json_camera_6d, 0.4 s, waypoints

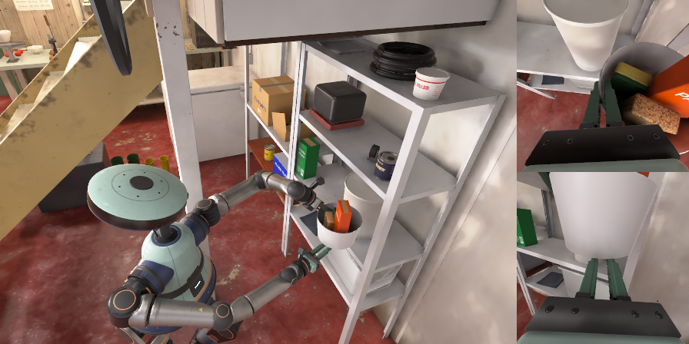R 284 298 1289, 76 -40 51, 65 44 -62, 16. L 294 158 1334, 67 40 63, 48 41 -78, 6. Camera 1938, 1 -81 -59
{"right": {"position": [0.284, 0.298, 1.289], "rotation": [-0.024, -0.806, -0.591, 0.650, 0.436, -0.622], "gripper": 0.016}, "left": {"position": [0.294, 0.158, 1.334], "rotation": [0.566, -0.821, -0.080, 0.482, 0.408, -0.775], "gripper": 0.006}}

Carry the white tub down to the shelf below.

{"right": {"position": [0.282, 0.325, 1.311], "rotation": [-0.033, -0.804, -0.594, 0.654, 0.432, -0.621], "gripper": 0.015}, "left": {"position": [0.294, 0.190, 1.356], "rotation": [0.566, -0.820, -0.087, 0.480, 0.414, -0.773], "gripper": 0.000}}
